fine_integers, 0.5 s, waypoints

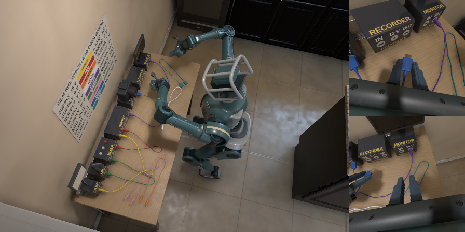R 442 -331 981, 61 0 -79, -1 -100 0, 12. L 521 -151 863, 51 -49 -70, -70 -72 -1, 21. Base. Camera 138 848 2429, 10 -44 -89, -97 -25 2
44217,-33094,98125,-29738,145,-10114,1246,52075,-15140,86349,24657,-10062,10311,2075,0,0,0

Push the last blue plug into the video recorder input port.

44224,-33087,98121,-29736,144,-10114,1246,52412,-14471,86138,27014,-5611,11402,0,11,-4,-2
